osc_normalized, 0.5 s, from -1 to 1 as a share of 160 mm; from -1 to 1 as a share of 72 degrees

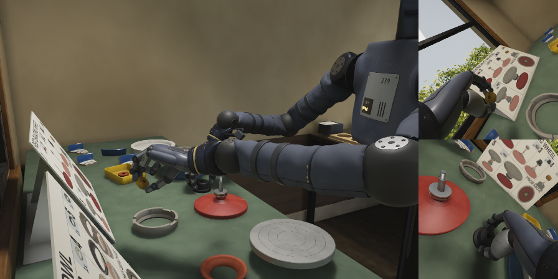R 539 -246 24, 0 0 -100, 92 38 0, 44, tips 15 17 124, 23 75 125, 7 75 125, -10 40 66, -21 39 60. L 703 55 152, 65 -17 -74, -64 40 -65, 22, tips 14 -27 124, 24 -64 125, 6 -64 125, -10 -43 56, -22 -42 51. Base. Camera 644 800 434, -12 -96 -24, -99 12 0

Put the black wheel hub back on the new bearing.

[-0.002, 0.000, 0.046, 0.000, 0.000, 0.000, 0.55, 0.013, 0.138, -0.031, -0.005, -0.064, -0.011, -0.006, -0.065, -0.016, 0.000, -0.001, -0.015, 0.000, -0.001, -0.013, 0.000, 0.000, 0.000, 0.000, 0.000, 0.000, 0.86, 0.000, 0.000, 0.000, 0.000, 0.000, 0.000, 0.000, 0.000, 0.000, 0.000, 0.000, 0.000, 0.000, 0.000, 0.000, 0.000, 0.000, 0.000]
